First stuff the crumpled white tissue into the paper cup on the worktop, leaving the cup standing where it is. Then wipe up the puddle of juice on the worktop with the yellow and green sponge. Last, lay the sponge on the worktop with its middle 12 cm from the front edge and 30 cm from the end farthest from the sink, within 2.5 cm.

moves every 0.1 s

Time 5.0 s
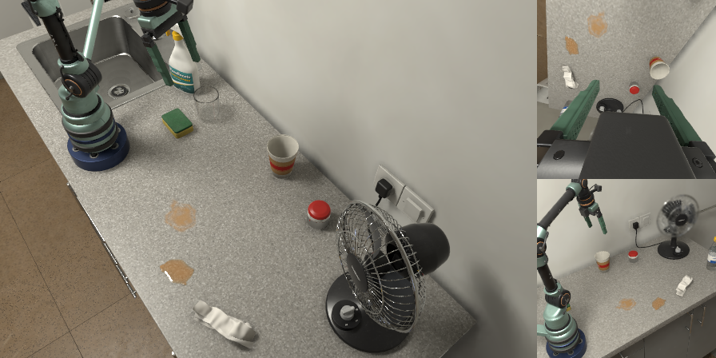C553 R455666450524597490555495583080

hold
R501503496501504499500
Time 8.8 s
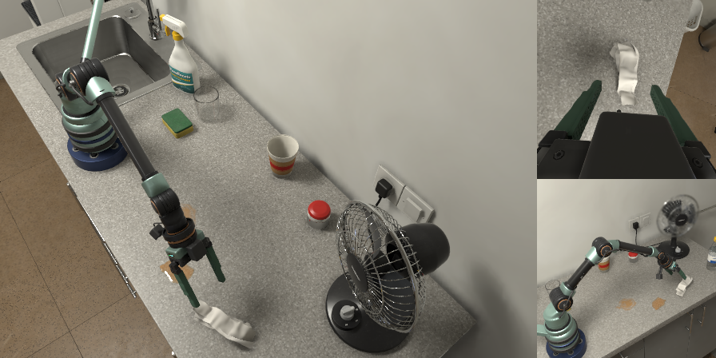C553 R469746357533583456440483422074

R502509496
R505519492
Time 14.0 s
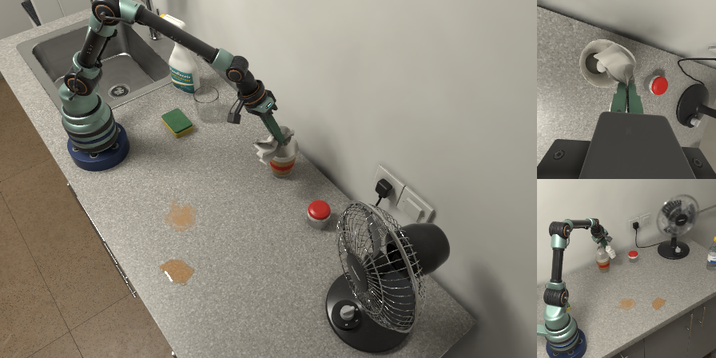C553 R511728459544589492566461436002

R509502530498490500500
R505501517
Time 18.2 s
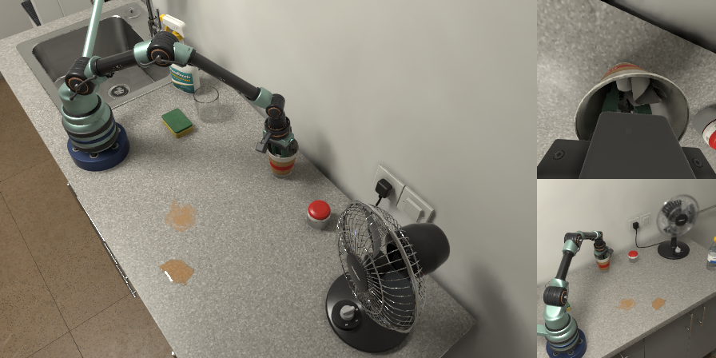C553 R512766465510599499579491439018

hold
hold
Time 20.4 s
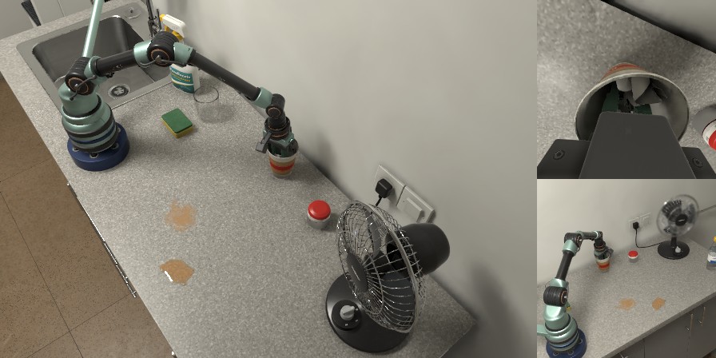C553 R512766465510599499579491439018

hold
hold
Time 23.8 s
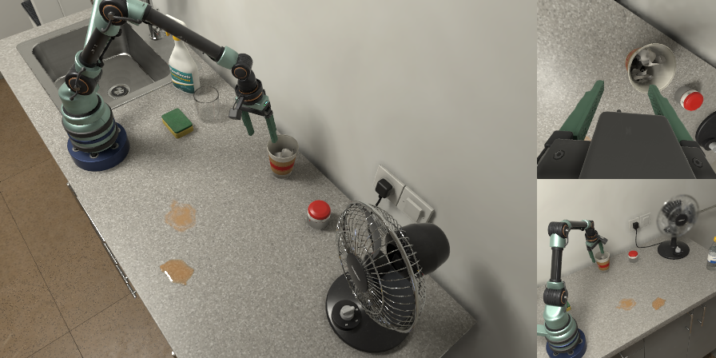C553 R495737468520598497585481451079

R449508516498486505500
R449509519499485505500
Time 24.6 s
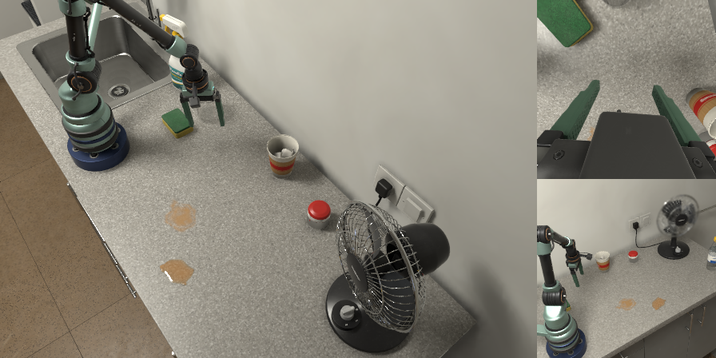C553 R454744488509600500600491500080

R456509534499475505500
R459508535499473505500
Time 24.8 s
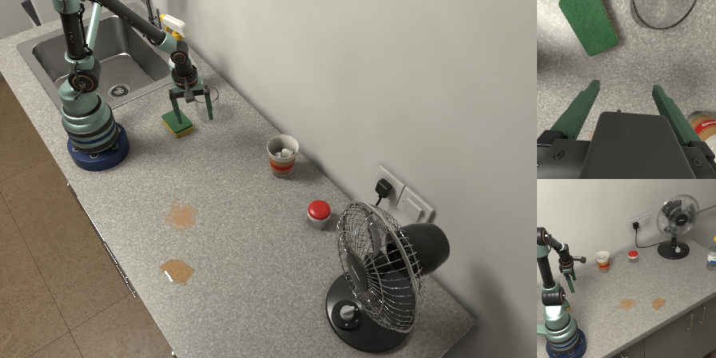C553 R445746494505600501598495519080

R462507535499472505500
R466506534499473504500
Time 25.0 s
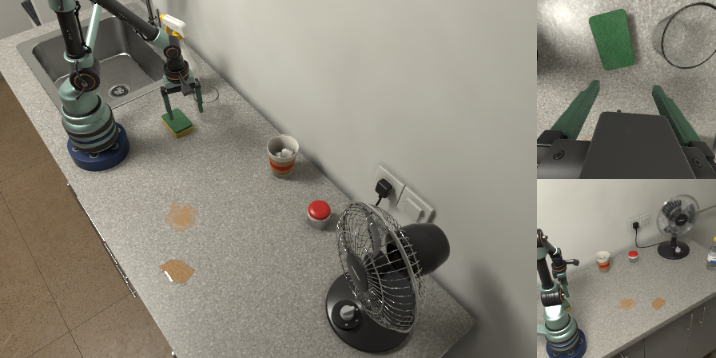C553 R438747501502600500592498538080

R471506531499476503500
R478505524499480503500
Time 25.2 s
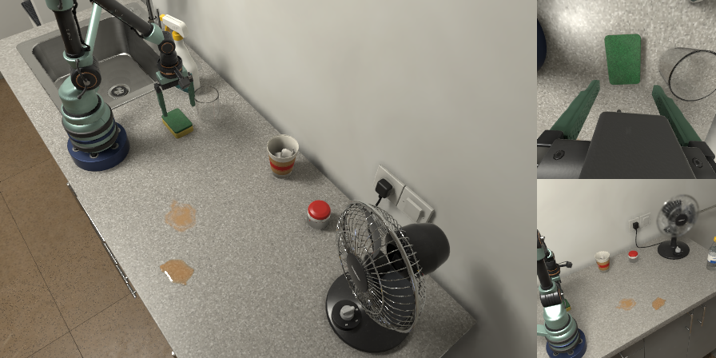C553 R432749507500600500585500553080

R485503517499485502500
R493501509500492501500
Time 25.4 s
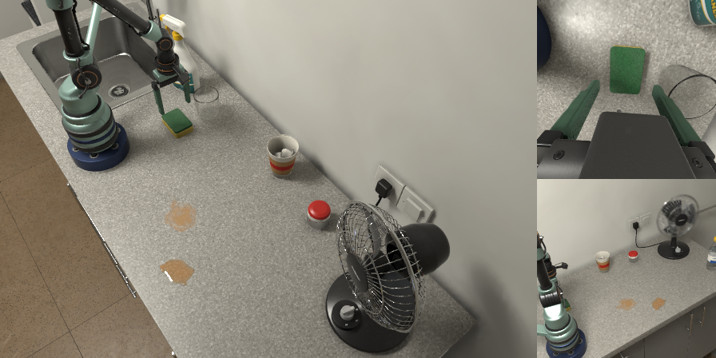C553 R429749510499600500580501559080

hold
hold
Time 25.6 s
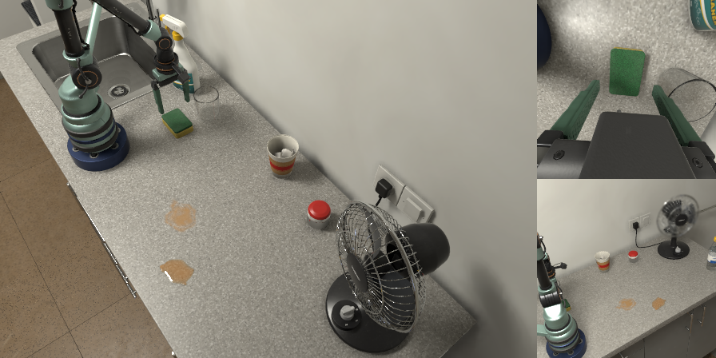C553 R429749511499600500579501561080

hold
R500512500
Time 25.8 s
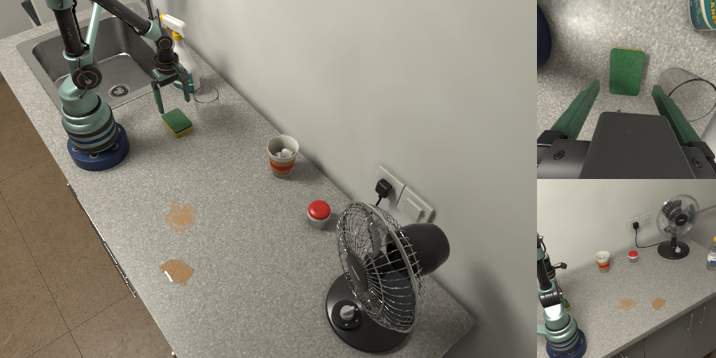C553 R429749511499600500579501561080

R499525499500501501500
R499534499
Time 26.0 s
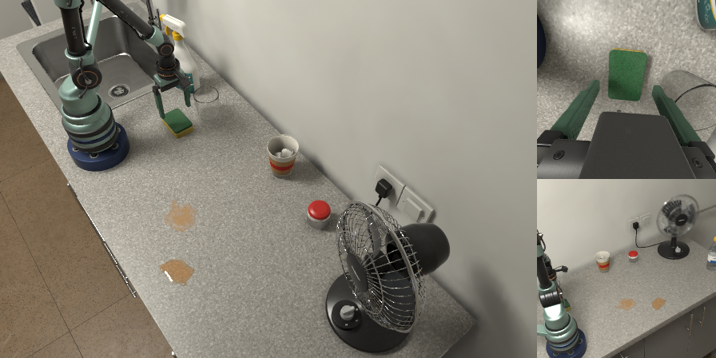C553 R429756510498600499579502561080

R500535499
R500533500
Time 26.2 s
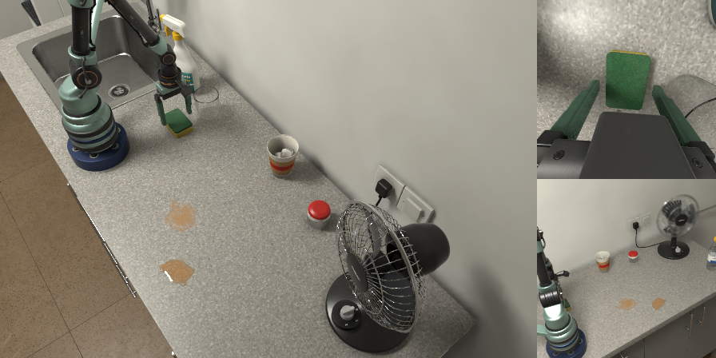C553 R429762510498600499579502561080

R500526500
R500515500
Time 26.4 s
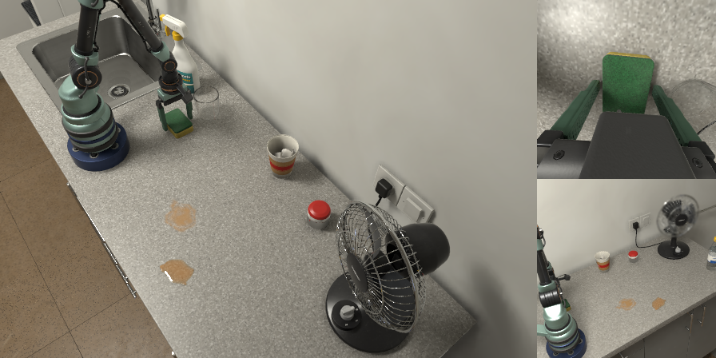C553 R429767510498600499580502561080

hold
hold
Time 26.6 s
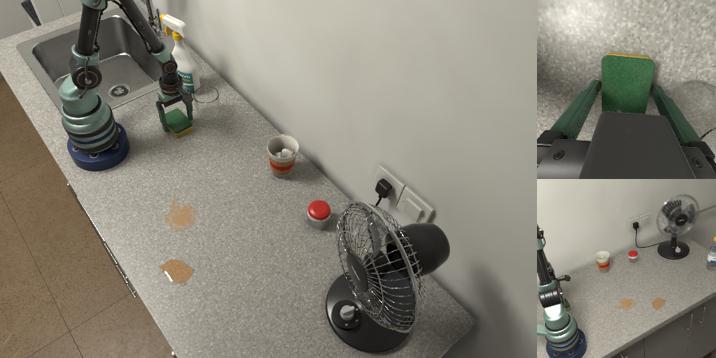C553 R429769510498600499580502561080

R499500500500500499471
R499500500
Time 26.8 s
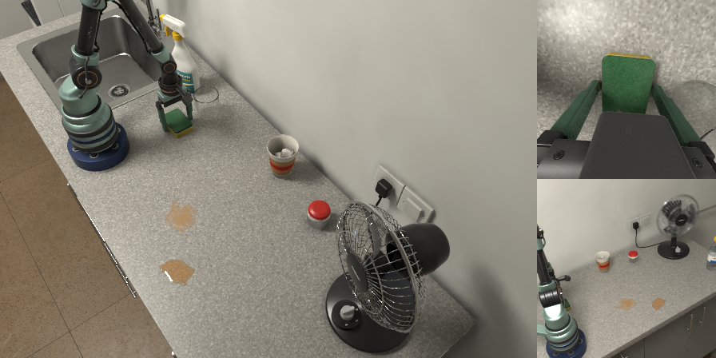C553 R428769510499600499580501561080

R500500500500500500500
hold
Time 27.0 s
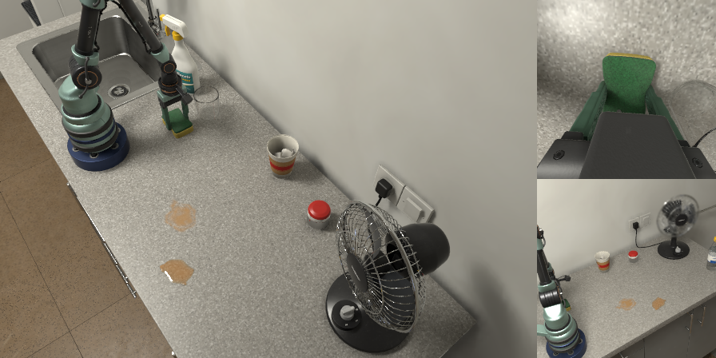C553 R428769510499600499580501561053

hold
hold
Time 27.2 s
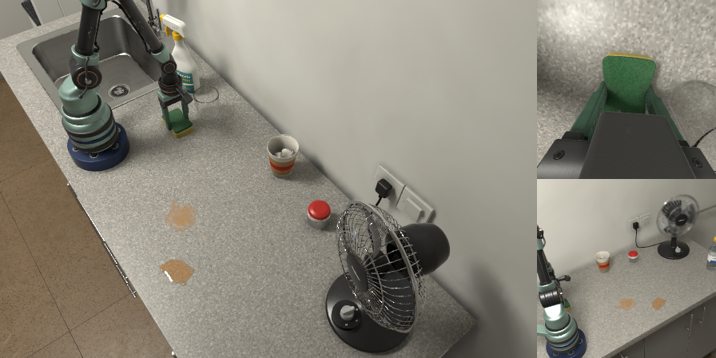C553 R428769510499600499580501561052

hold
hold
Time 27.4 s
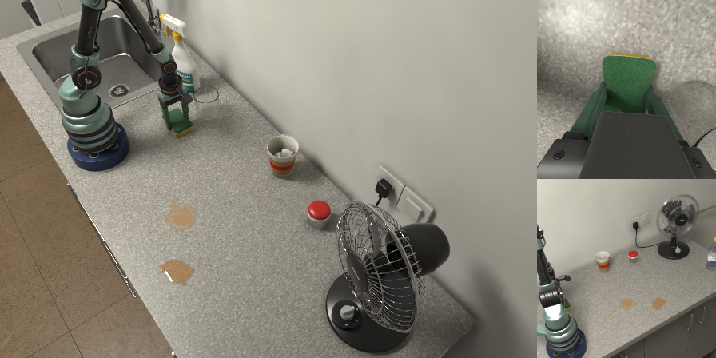C553 R428769510499600499580501561052

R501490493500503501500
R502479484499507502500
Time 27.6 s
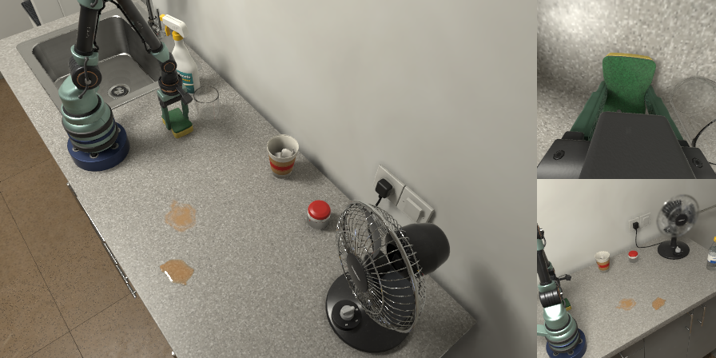C553 R429766508498600499581502558054

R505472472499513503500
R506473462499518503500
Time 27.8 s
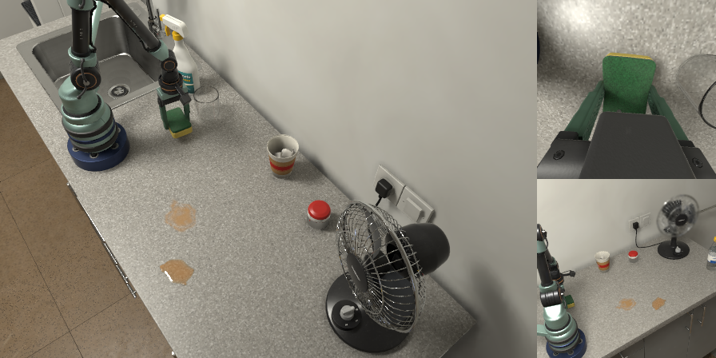C553 R430760502496600499587504549061

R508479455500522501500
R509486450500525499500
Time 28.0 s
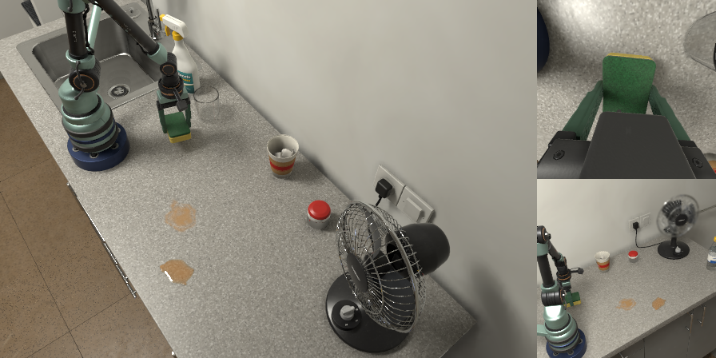C553 R431757494495600499592505539063

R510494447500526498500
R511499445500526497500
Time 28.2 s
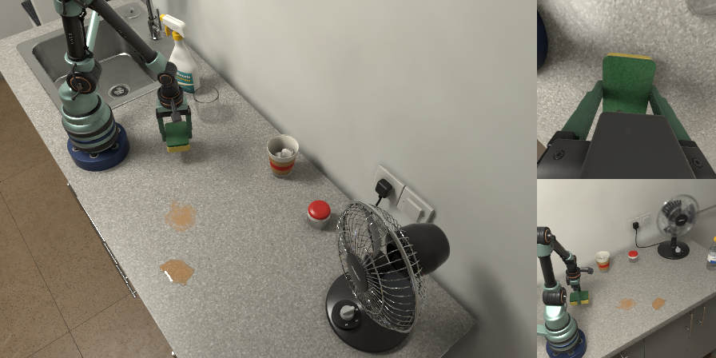C553 R434755483496600500598504521064

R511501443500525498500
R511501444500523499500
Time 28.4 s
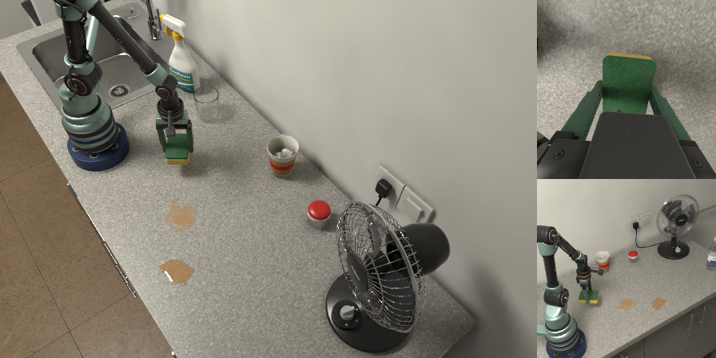C553 R436755468498600501600502498065

R511501444500521499500
R511501443500520499500
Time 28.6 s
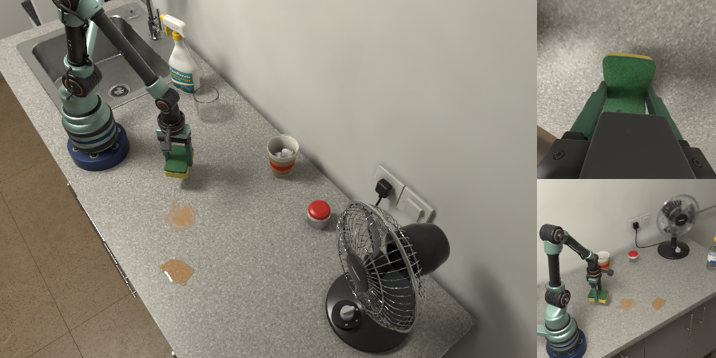C553 R439755456498600501599502483052

R511501443500518500500
R512501442500517500500
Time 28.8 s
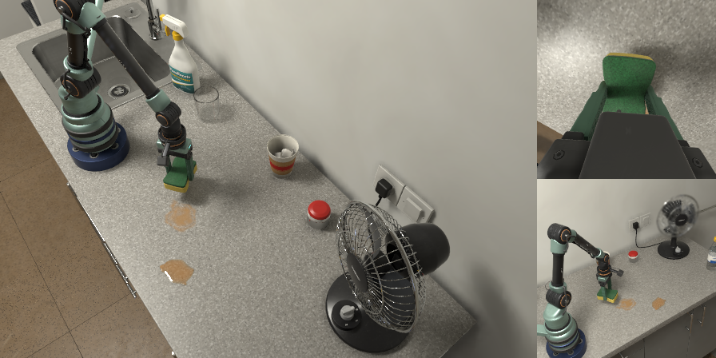C553 R441755444498600501596502471052

R512501441500515499500
R512501442499513499500
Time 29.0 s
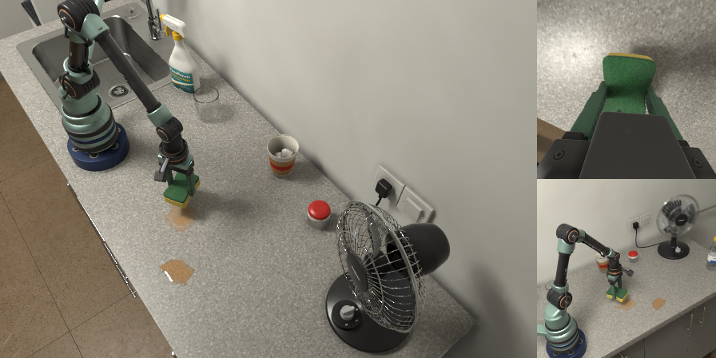C553 R443755432498600501592502461052

R511501442499512499500
R511501442500511500500
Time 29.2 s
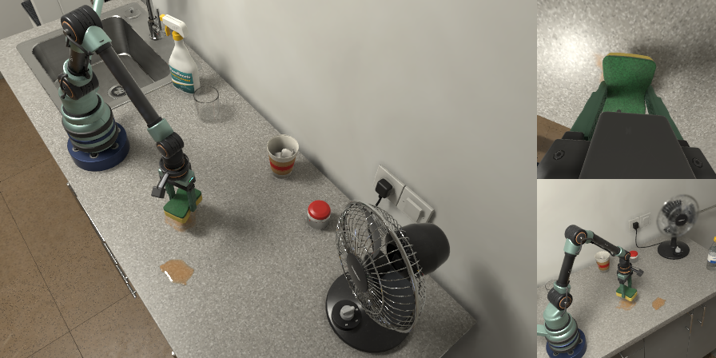C553 R446755420498600501589502454052

R512501442500510500500
R512502442499509499500
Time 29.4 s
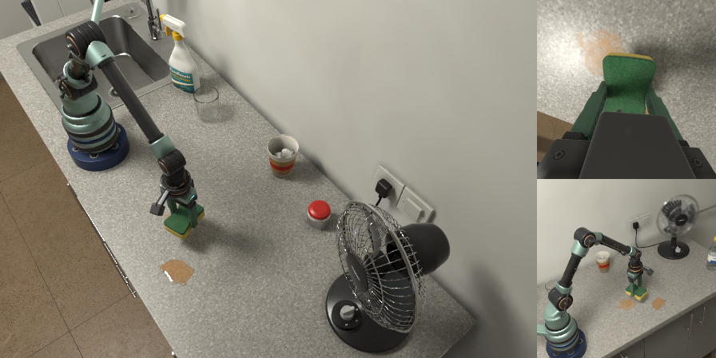C553 R447755411498600502586503449052

R511504442499508499500
R511507443499507499500
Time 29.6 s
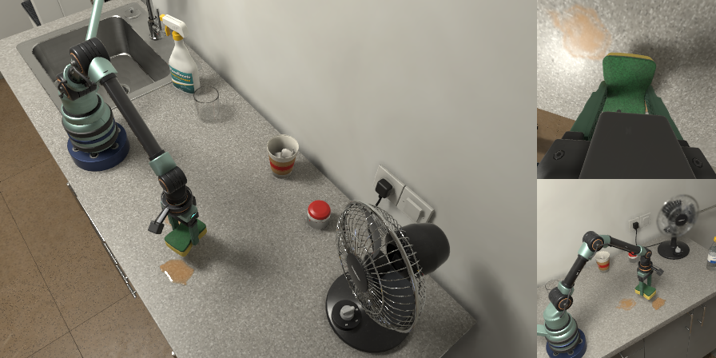C553 R450756399499600502583502444052

R511511445499507500500
R510515450499506500500
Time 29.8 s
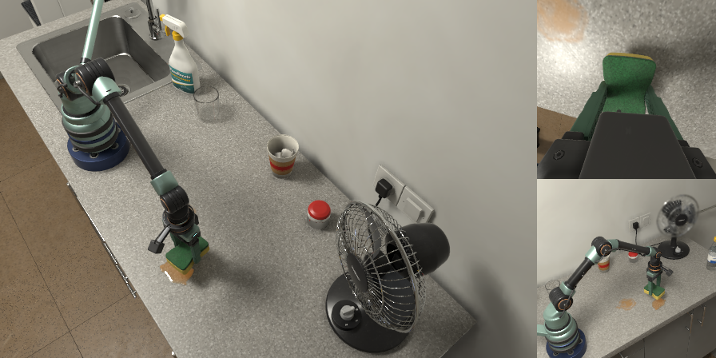C553 R452758388499600502580502440052

R508517460499504499500
R506515473499502499500
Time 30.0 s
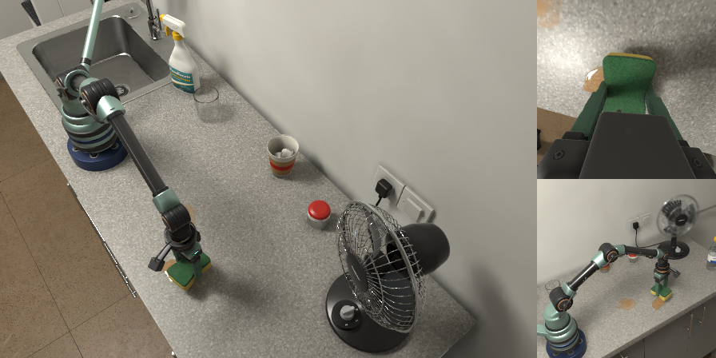C553 R454762378499600502577502437052

R504509486
R502504495
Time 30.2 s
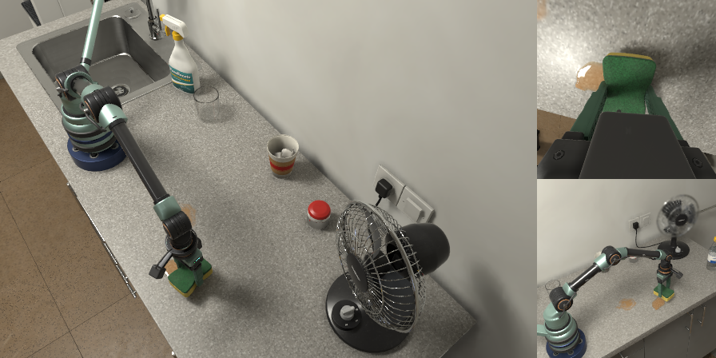C553 R454763375499600501577502436052

hold
hold
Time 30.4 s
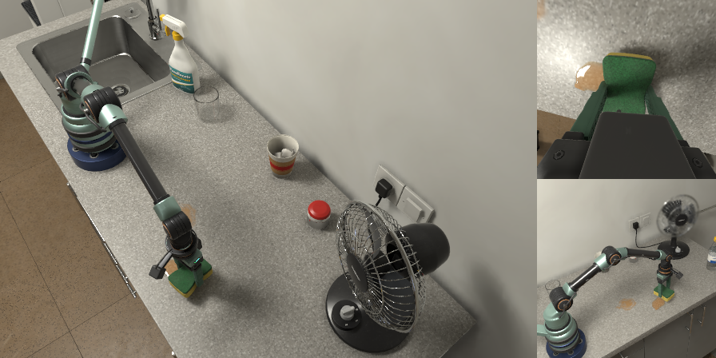C553 R454764375499600501577501437052

R501500500500501500500
hold
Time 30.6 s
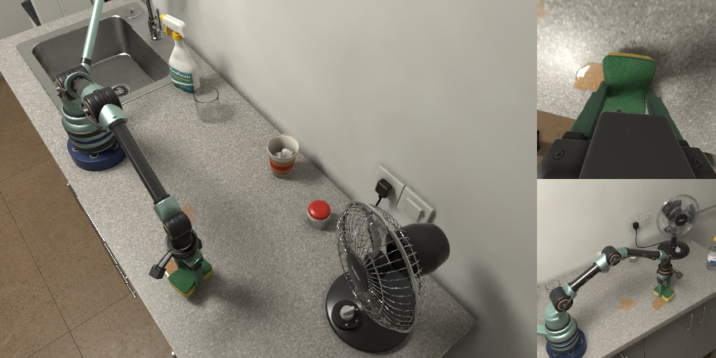C553 R455764375499600501577501436052

R501505500500500500500
R501512500
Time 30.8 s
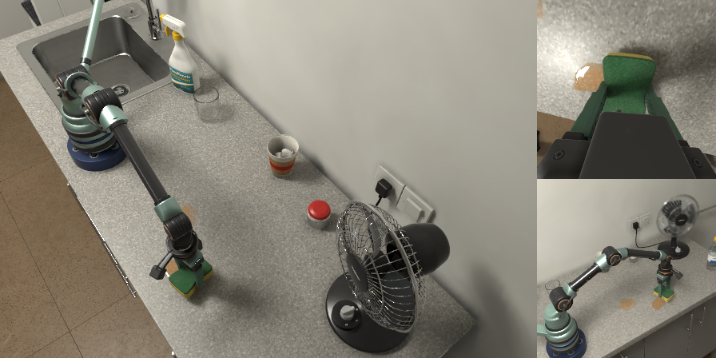C553 R455765375499600501577501436052

R498515502
R494513507
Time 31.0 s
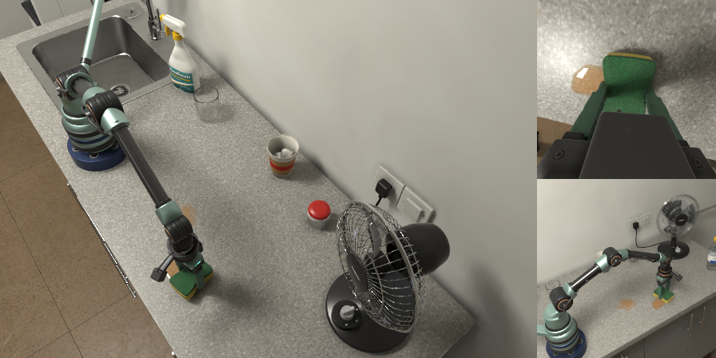C553 R455767376499600501577501436052

R488509511
R483504516500501500500
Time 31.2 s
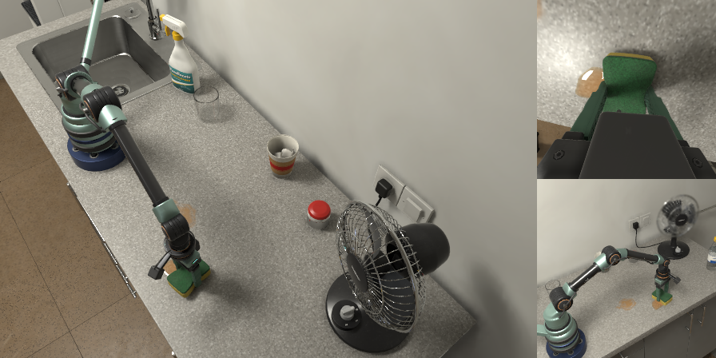C553 R452769378499600501577501436052

R479502519
R478502520501502500500
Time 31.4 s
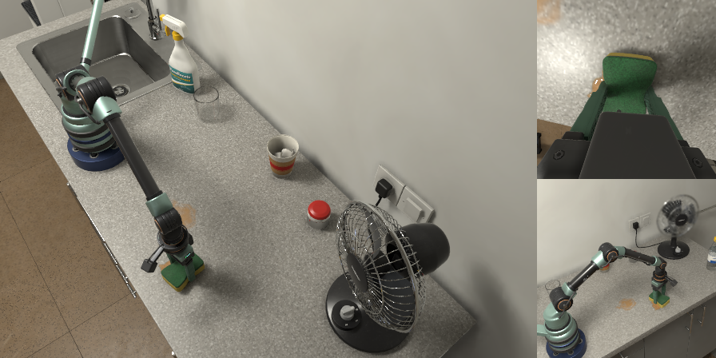C553 R448769382499600501576501436052

R478501519
R478501520501502500500
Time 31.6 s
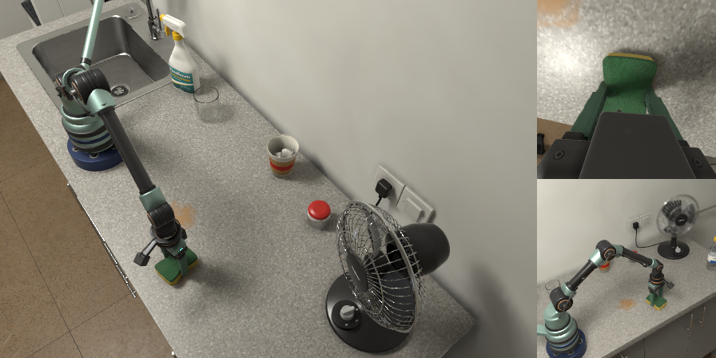C553 R444769385500600501576501435052

R480501514501502500500
R483501504501503500500
